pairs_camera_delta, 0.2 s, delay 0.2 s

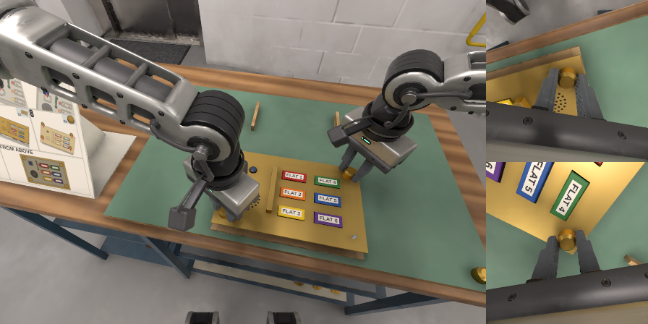R 223 18 468, 0 60 80, -54 -67 50, 24. L -33 86 417, 0 60 80, -76 -52 39, 24. Base. Head 0 53. Camera 451, 0 -60 -80

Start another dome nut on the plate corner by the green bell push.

R: position x=+0 y=+0 z=+1 rotation rx=+0.0 ry=+27.5 rz=+36.8 grip=+10 | L: position x=+0 y=+1 z=+2 rotation rx=+0.0 ry=+28.0 rz=+37.4 grip=+15 | base forward=+0 left=+0 turn_left=+0.0
